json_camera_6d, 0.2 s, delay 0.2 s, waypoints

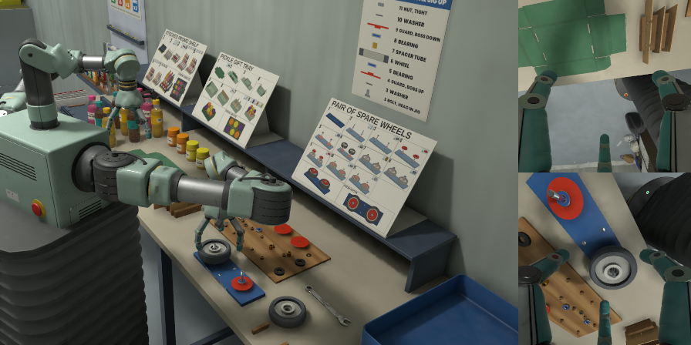R -114 197 1433, -4 89 46, -88 -25 41, 113, tips 0 -65 147, 56 32 147, -56 32 147. L -449 -152 1722, -4 89 46, 84 28 -46, 142, tips 0 82 147, 71 -41 147, -71 -41 147. Base. Camera 923, 4 -89 -46
{"right": {"position": [-0.114, 0.197, 1.433], "rotation": [-0.478, 0.387, -0.788, -0.877, -0.252, 0.408], "gripper": 0.113, "thumb": [0.000, -0.065, 0.147], "index": [0.056, 0.032, 0.147], "middle": [-0.056, 0.032, 0.147]}, "left": {"position": [-0.449, -0.152, 1.722], "rotation": [0.539, -0.365, 0.759, 0.841, 0.279, -0.463], "gripper": 0.142, "thumb": [0.000, 0.082, 0.147], "index": [0.071, -0.041, 0.147], "middle": [-0.071, -0.041, 0.147]}, "base": [0.000, 0.000, 0.000]}

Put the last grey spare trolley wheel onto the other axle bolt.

{"right": {"position": [-0.044, 0.233, 1.368], "rotation": [-0.523, 0.373, -0.766, -0.851, -0.273, 0.449], "gripper": 0.114, "thumb": [0.000, -0.066, 0.147], "index": [0.056, 0.032, 0.147], "middle": [-0.056, 0.033, 0.147]}, "left": {"position": [-0.448, -0.152, 1.721], "rotation": [0.539, -0.366, 0.758, 0.841, 0.279, -0.463], "gripper": 0.142, "thumb": [0.000, 0.082, 0.147], "index": [0.071, -0.041, 0.147], "middle": [-0.071, -0.041, 0.147]}, "base": [0.000, 0.000, 0.000]}
